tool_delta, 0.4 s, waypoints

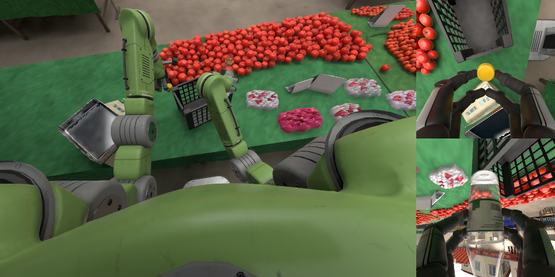R 84 512 498, 30 62 73, -92 0 38, 52, tips 18 -34 146, 18 33 146, -18 32 146, -18 -34 146. L -204 511 460, 1 100 3, 15 3 -99, 25, tips 18 20 147, 18 -21 147, -18 -7 142, -18 7 142. Camera 1537, 0 93 37, 100 0 0

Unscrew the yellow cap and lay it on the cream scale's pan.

R478562524526503522485t500535486i502451476m502452476r502550477 L399507526499499500485t500488497i500515495m500501500r500499500
